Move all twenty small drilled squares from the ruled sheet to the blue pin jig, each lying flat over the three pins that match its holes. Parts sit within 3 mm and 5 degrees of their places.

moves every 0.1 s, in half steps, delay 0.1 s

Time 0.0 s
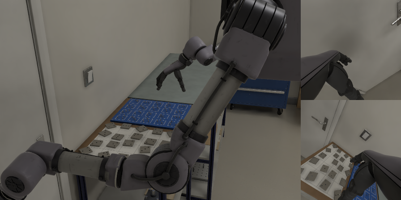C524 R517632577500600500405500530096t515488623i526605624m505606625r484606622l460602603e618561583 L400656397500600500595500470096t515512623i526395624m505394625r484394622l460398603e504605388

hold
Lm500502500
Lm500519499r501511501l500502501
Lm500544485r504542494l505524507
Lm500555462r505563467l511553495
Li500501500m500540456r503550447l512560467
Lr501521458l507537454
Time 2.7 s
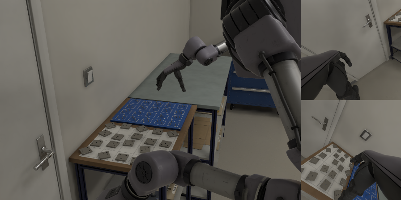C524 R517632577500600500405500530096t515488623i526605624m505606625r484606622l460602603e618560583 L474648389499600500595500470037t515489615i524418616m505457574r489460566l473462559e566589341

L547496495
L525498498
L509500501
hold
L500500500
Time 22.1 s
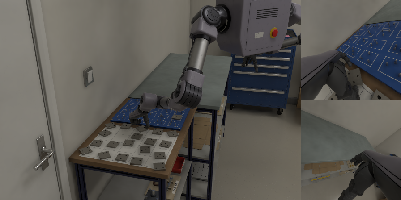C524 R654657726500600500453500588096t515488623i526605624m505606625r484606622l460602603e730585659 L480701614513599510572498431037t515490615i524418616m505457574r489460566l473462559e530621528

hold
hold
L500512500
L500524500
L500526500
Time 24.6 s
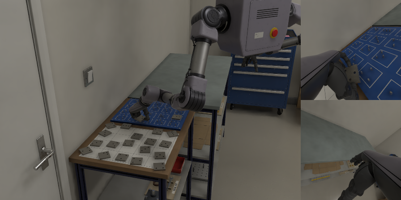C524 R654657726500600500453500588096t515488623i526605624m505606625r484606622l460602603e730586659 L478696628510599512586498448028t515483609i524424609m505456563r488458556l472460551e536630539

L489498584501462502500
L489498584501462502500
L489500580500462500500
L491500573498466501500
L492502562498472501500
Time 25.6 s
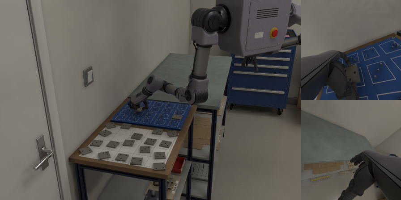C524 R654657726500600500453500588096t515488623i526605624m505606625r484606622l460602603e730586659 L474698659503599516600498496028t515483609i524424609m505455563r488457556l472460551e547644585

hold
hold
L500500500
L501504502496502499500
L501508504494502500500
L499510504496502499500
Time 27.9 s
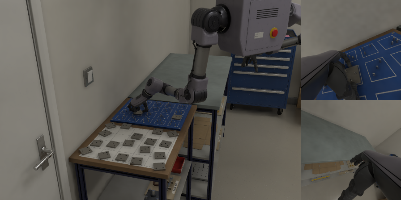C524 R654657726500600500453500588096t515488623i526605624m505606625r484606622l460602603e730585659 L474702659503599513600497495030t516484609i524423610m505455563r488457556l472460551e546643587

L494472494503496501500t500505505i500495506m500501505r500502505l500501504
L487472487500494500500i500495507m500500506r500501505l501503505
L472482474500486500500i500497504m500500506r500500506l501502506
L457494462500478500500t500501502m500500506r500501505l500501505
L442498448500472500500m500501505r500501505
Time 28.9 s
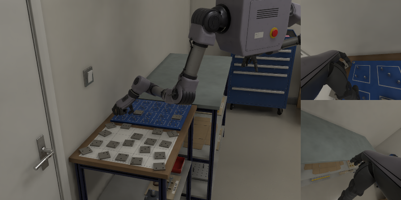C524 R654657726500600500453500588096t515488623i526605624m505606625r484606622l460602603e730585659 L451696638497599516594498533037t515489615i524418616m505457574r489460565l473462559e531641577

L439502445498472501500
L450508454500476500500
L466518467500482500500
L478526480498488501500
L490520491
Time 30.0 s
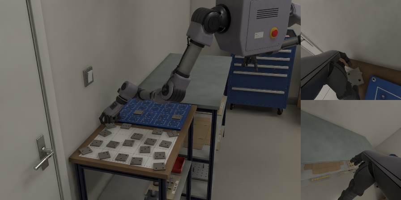C524 R654657726500600500453500588096t515488623i526605624m505606625r484606622l460602603e730585659 L436701625493599514584498555037t515489615i524418616m505457574r489460565l473462559e519637576

L501526502
L501524502
L501518502t500498498i500502498
L500516500t500495494i500505494
L502518499
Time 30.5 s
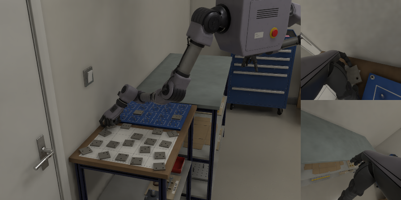C524 R654657726500600500453500588096t515488623i526605624m505606625r484606622l460602603e730585659 L436706625493599514584498555035t515488613i524419614m505457574r489460565l473462559e520637579

L502520499t500495496i500505496
L504518499t500501501i500505499
L506518498t500492500i499509499m500500499r500500499l500500499
Lt501482497i499517495m500500497r500500497l500500497
Lt502474494i498523491
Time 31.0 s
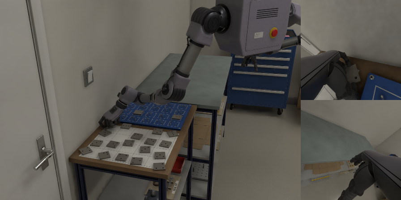C524 R654657726500600500453500588096t515488623i526605624m505606625r484606622l460602603e730585659 L435707626493599514584498555028t515484608i524424609m505457574r489460565l473462559e520637580

L508514497m500500497r500500497l500500498
L507504496m500500497r500500497l500500498
L507492496t503478495i499520493m500500497l500500498
L506476498500502500500t503481495i499519493m500500497r500500497l500500498
L502460506500506500500t503483495i498517494m500500497l500499498
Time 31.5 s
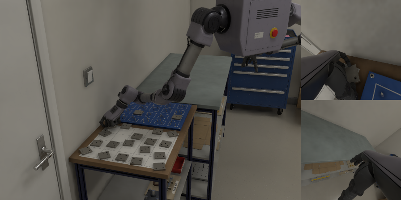C524 R654657726500600500453500588096t515488623i526605624m505606625r484606622l460602603e730586659 L437706625494599514584498555027t513482609i524424609m505457569r489460560l473462555e520637579

L505458515500514500500t503485496i499515495m500500497r500499497l500499498
L512462521500522500500t503486496i499514495m500500497l500499498
L517472526500526500500t503487497i499513496m500500497r500499498l500499498
L517482530500530500500t503488497m500499498r500499499
L517492532500534500500i499512496r500499499l500499499
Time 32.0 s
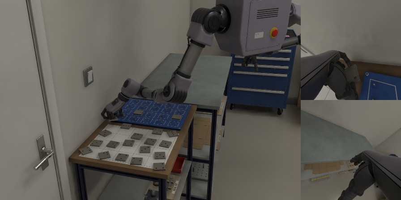C524 R654657726500600500453500588096t515488623i526605624m505606625r484606622l460602603e730585659 L440697630496599515592498539027t514483608i524424610m505456564r488458557l472461552e521637574

L519498531500534500500m500499499r500499499
L519498531500534500500
L518498534502534499500
L518500534502534499500
L519500530500532500500
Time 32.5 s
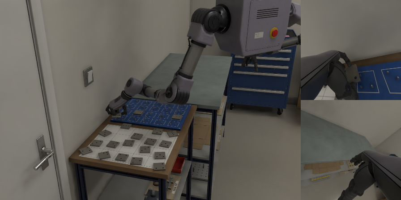C524 R654657726500600500453500588096t515488623i526605624m505606625r484606622l460602603e730585659 L445696639501599515600498508028t514483608i524424610m505455563r488457555l472460551e524638573

L518500528500528500500
L512502523500524500500
L508506518502518499500
L506508511502512499500
L504506505
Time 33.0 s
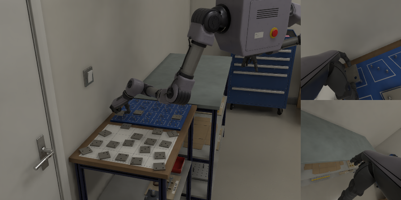C524 R654657726500600500453500588096t515488623i526605624m505606625r484606622l460602603e730585659 L449697646504599515599498485028t514483608i524424610m505455563r488457555l472460551e525638573

L501504502
L500502500500500500500
L500500500
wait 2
L501500502
L501504504497498499500
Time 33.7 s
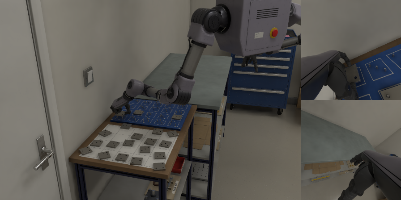C524 R654657726500600500453500588096t515488623i526605624m505606625r484606622l460602603e730585659 L449698646505599515599498484028t514483608i524424610m505455563r488457555l472460551e525639574

L499508504497496499500
L499510504
L498510501
L499510498
L500508500
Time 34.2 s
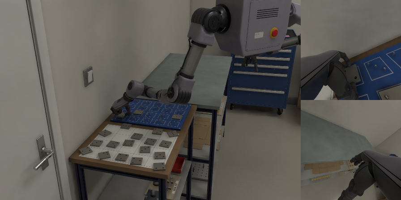C524 R654657726500600500453500588096t515488623i526605624m505606625r484606622l460602603e730585659 L449701647505599514599497485028t514483608i524424610m505455563r488457555l472460551e526639576

L500510500
L500510500
L500510500
L500508500
L500504500
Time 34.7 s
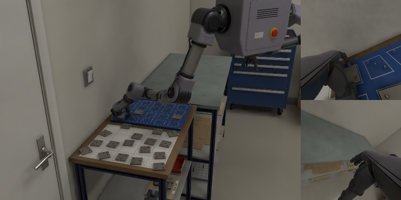C524 R654657726500600500453500588096t515488623i526605624m505606625r484606622l460602603e730585659 L449704647505599514599497485028t514483608i524424610m505455563r488457555l472460551e526639577

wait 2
L500498500t501492499i499508498
L500496500t500498500i500502500
L500492500t500501500i500499500
L500488500500502500500
L500482500t500501500
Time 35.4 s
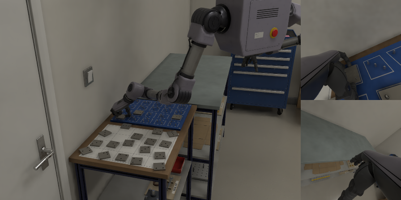C524 R654657726500600500453500588096t515488623i526605624m505606625r484606622l460602603e730585659 L449703647505599514599497485029t514484609i524423610m505455563r488457555l472460551e526639577

L501476497503504501500t500503501i500498502m500501503r500501503l500501502
L497474492t501506505i501494507m500501507r500502506l500501504
L494476481500500500500t501504505i500495506m500502507r500503507l501502505
L485484463m500500506r500501506l500501505
L479492444500498500500t500501502m500500505r500500504l500501504
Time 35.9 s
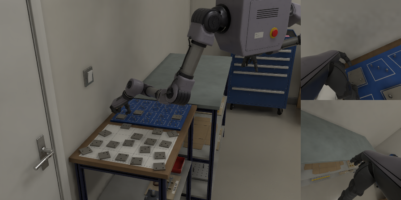C524 R654657727500600500453500588096t515488623i526605624m505606625r484606622l460602603e730585659 L448696644504599515599498484036t515489613i524418616m505457570r489460562l473462556e525638572

L472498425r500500503l500500503
L469500416500498500500
L466500408
L467500410500498500500
L467500410500496500500
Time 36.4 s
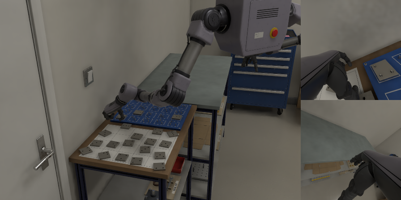C524 R654657726500600500453500588096t515488623i526605624m505606625r484606622l460602603e730585659 L440696622504599515599498485037t515489615i524418616m505457574r489460566l473462559e517630554

L467500410
L467500410500498500500
L467500410500498500500
L470500411500498500500
L470500411500498500500
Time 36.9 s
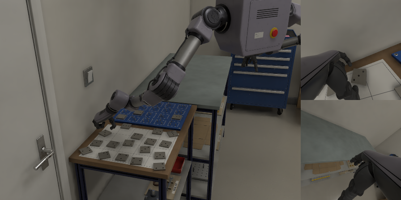C524 R654657726500600500453500588096t515488623i526605624m505606625r484606622l460602603e730585659 L431696598504599515599498488037t515489615i524418616m505457574r489460566l473462559e508615537

L471502421500498500500
L475506434500498500500
L484518455500498500500
L490528470500498500500
L495522487
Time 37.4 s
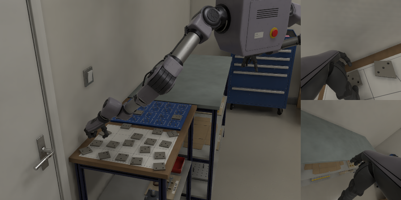C524 R654657726500600500453500588096t515488623i526605624m505606625r484606622l460602603e730585659 L424699580504599515599498489037t515489615i524418616m505457574r489460566l473462559e504606531

L498510494
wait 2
L500500500
hold
L500502500
L500514500
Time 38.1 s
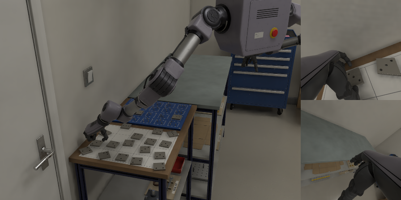C524 R654657726500600500453500588096t515488623i526605624m505606625r484606622l460602603e730585659 L424701579504599515599498490037t515490615i524418616m505457574r489460566l473462559e505609532

L500526500
L501524502
L500518500t501498498i500502498
L499514498t501495494i500505494
L502518499
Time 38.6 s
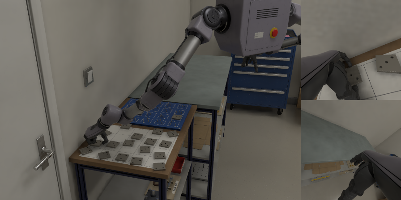C524 R654657726500600500453500588096t515488623i526605624m505606625r484606622l460602603e730585659 L424705579504599515599498489035t515488613i524419614m505457574r489460566l473462559e507613536

L502520499t500495496i500505496
L502520499t500501501i500505499
L506518498t500491500i500508499m500500499r500500499l500500499
Lt501482497i499516495m500500497r500500497l500500497
Lt501474494i498523491
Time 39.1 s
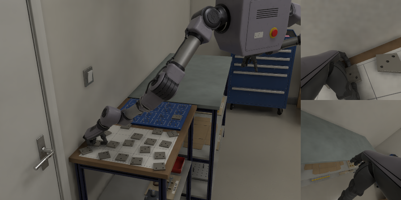C524 R654657726500600500453500588096t515488623i526605624m505606625r484606622l460602603e730585659 L423707579504599515599498489029t516484608i524424609m505457573r489460565l473462559e508616538

L508514497500498500500m500500497r500500497l500500498
L505504496t502474493i498523491m500500497r500500497l500500498
L506492498t502477494i498521492m500500497l500500498
L506474504t502479495i498519493m500500497r500500497l500500498
L506460519t503482495i498518493m500500497l500499498
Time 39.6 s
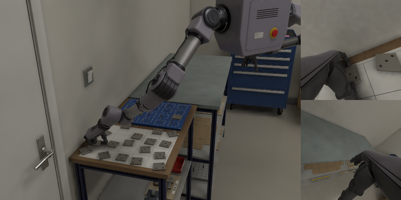C524 R654657726500600500453500588096t515488623i526605624m505606625r484606622l460602603e730586659 L424706579504599515599498490027t514482609i524424609m505457568r489460560l473462555e508615537

L512458542t504485496i499516495m500500497r500499497l500499498
L522462564500502500500t504486497i499514496m500500497l500499498
L528474581t503487497i499513496m500499498l500499498
L532482593500502500500t503488497m500499498r500499499
L537490602500504500500i499512496m500499499l500499499
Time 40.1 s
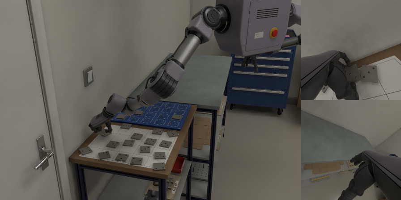C524 R654657726500600500453500588096t515488623i526605624m505606625r484606622l460602603e730585659 L429697594503599515599498489027t515483609i524424610m505456564r488459557l472461552e506611534

L538496603m500499499r500499499
L534500600r500499499
L534500600502502499500
L534500598502504499500
L533500596
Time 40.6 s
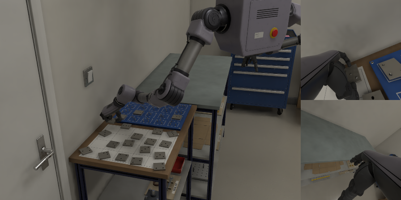C524 R654657726500600500453500588096t515488623i526605624m505606625r484606622l460602603e730586659 L440696622504599515599498487028t515483608i524424609m505455563r488457556l472460551e515627549

L534500600500502500500
L537500602500502500500
L536500598500502500500
L534498598500502500500
L530500587500502500500
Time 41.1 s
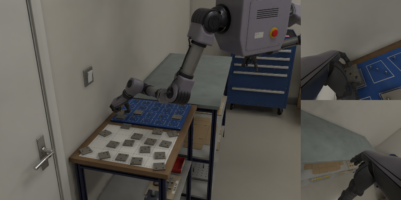C524 R654657726500600500453500588096t515488623i526605624m505606625r484606622l460602603e730586659 L449696649504599515599498485028t515483608i524424609m505455563r488457556l472460551e525638574

L525502574500502500500
L518506551500502500500
L512508534
L505508515
L502504506
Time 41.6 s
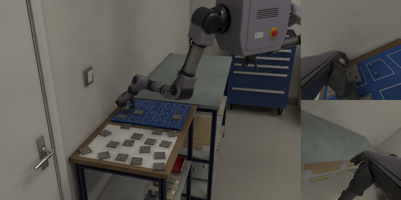C524 R654657726500600500453500588096t515488623i526605624m505606625r484606622l460602603e730586659 L455698664505599515599498483028t515483608i524424609m505455563r488457556l472460551e530640591

hold
hold
hold
L500502500
L498506501
L498510501
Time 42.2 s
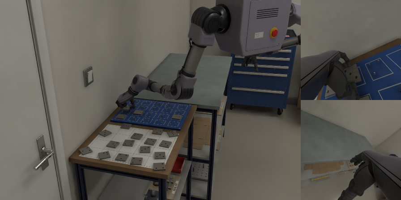C524 R654657726500600500453500588096t515488623i526605624m505606625r484606622l460602603e730585659 L455699665505599515599498483028t515483608i524424609m505455563r488457556l472460551e530640592

L500510500
L500510500
L501508502
L499508503498498501500
L500510500
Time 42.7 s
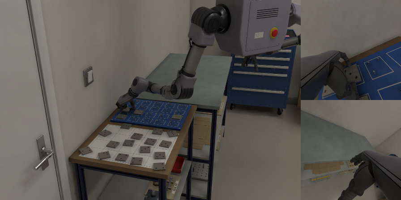C524 R654657726500600500453500588096t515488623i526605624m505606625r484606622l460602603e730585659 L455701665505599515599498484028t515483608i524424609m505455563r488457556l472460551e531640592

L500510500500500500500
L499510498
L499510498
hold
hold
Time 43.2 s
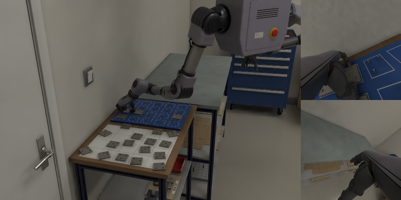C524 R654657726500600500453500588096t515488623i526605624m505606625r484606622l460602603e730585659 L455704665505599515599498484028t515483608i524424609m505455563r488457556l472460551e530640594

Lt502488498
L500500500t501494499i500506498
L500496500t500501500i500501500
L502492499i500499500
L500488500
L500482500t500501500i500499500
L501478497500502500500t500503501i500498502m500501502r500501502l500501502
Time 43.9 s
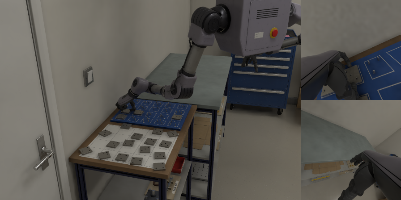C524 R654657726500600500453500588096t515488623i526605624m505606625r484606622l460602603e730585659 L455702665505599515599498484030t515484609i524423610m505455563r488457556l472460551e530640593

L501474491t500506506i500494507m500501506r500501505l500501504
L500472481t500504505i500496506m500502507r500502507l501502505
L503482459m500501507r500502506l500502505
L506494437500498500500t500500501m500500506r500501505l500501504
L508500417t500500501l500500503
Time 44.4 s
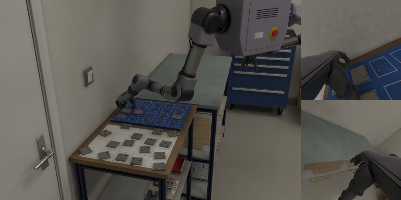C524 R654657727500600500453500588096t515488623i526605624m505606625r484606622l460602603e730585659 L455696658504599515599498483037t515489614i524418616m505457571r489460563l473463557e530641586

L507500409r500500502
L506500401
L508500400500498500500
L508504413
L507508428
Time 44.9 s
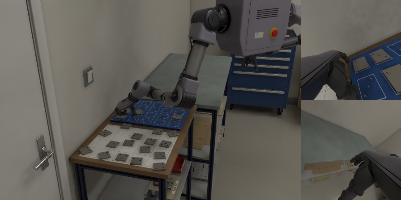C524 R654657726500600500453500588096t515488623i526605624m505606625r484606622l460602603e730585659 L457696633504599515599498485037t515489615i524418616m505456574r489460566l473462559e529637559

L504518450
L502528468
L501522485
L500508494500498500500
L499502498
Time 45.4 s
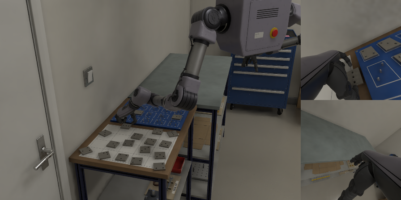C524 R654657726500600500453500588096t515488623i526605624m505606625r484606622l460602603e730585659 L458701623504599515599498485037t515489615i524418616m505456574r489460566l473462559e529633548

hold
hold
hold
L500512500
L500524500500502500500
L500526500
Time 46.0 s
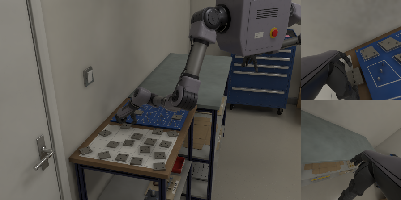C524 R654657726500600500453500588096t515488623i526605624m505606625r484606622l460602603e730585659 L458702622504599515599498486037t515489615i524418616m505456574r489460566l473462559e529633549

L500520500t500498498i500501498
L500516500t501495494i500505494
L502518499t500495494
L502520499t500495496i500505496
L502520499t500501500i500505499
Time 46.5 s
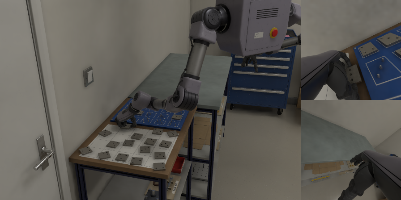C524 R654657726500600500453500588096t515488623i526605624m505606625r484606622l460602603e730585659 L458707623504599515599499485031t516485609i524422610m505456574r489460566l473462559e531635551

Lt500492500i499508499m500500499r500500499l500500499
Lt501482497i499517495m500500497r500500497l500500497
Lt502474494i498523491
L505514496m500500497r500500497l500500498
L504504494t502475494m500500497r500500497l500500498
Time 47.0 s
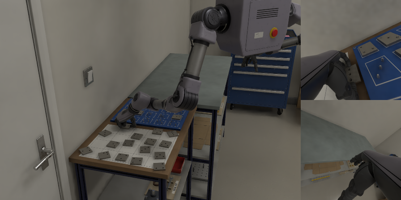C524 R654657726500600500453500588096t515488623i526605624m505606625r484606622l460602603e730586659 L457707623504599515599498485028t515483608i524425609m505456571r489460563l473462557e531635552

L504492494t502478495i498520493m500500497l500500498
L503478497t502480495i498518493m500500497r500500497l500500498
L501464502t504483496i499517494m500500497l500499498
L501460510t504485496i499515495m500500497r500499497l500499498
L505464520t504486496i499514495m500500497l500499498
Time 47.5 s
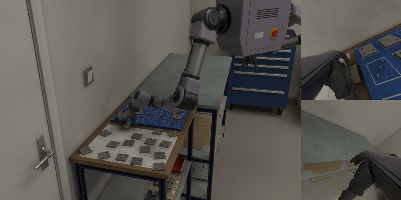C524 R654657726500600500453500588096t515488623i526605624m505606625r484606622l460602603e730585659 L458703622504599515599498485027t513482609i524425610m505456567r489460559l473462554e530634549

L514472540t503487497i499513496r500499498l500499498
L521478562t503488497i499512496m500499498r500499499
L530486583r500499499l500499499
L535494596t502488498i499511497r500498499
L536498600
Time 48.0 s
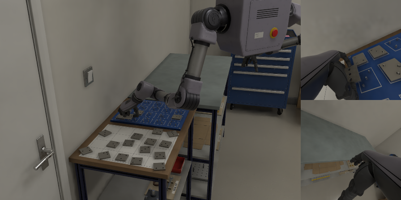C524 R654657726500600500453500588096t515488623i526605624m505606625r484606622l460602603e730586659 L463696635504599515599498485028t515483608i524424610m505455563r488458556l472460551e534638559

L536500598500502500500
L534500598
L534500598
L536498598
L535498596
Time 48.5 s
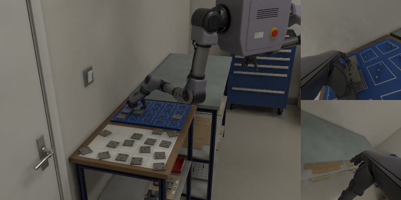C524 R654657726500600500453500588096t515488623i526605624m505606625r484606622l460602603e730586659 L473696662504599515599498484028t515483609i524424610m505455563r488457556l472460551e545643586

L536498598
L534500594502502499500
L532500586
L525502572
L518506551500500500500
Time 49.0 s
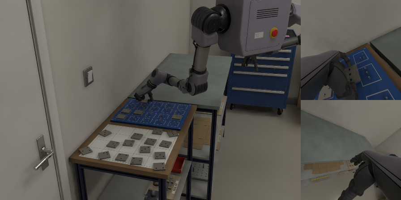C524 R654657726500600500453500588096t515488623i526605624m505606625r484606622l460602603e730586659 L482696688505599515599498483028t515483609i524424610m505455563r488457556l472460551e550640609

L511508532
L507508514
L502504506i499512496
hold
hold
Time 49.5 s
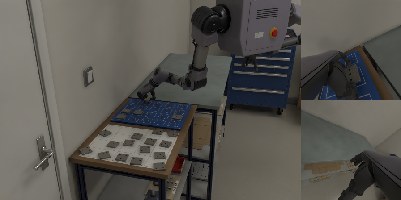C524 R654657726500600500453500588096t515488623i526605624m505606625r484606622l460602603e730585659 L485698696505599515599498483028t515483609i524424610m505455563r488457556l472460551e550637616

hold
L501502502
L499506503497496499500
L499508504
L499508503497498499500
L500510500
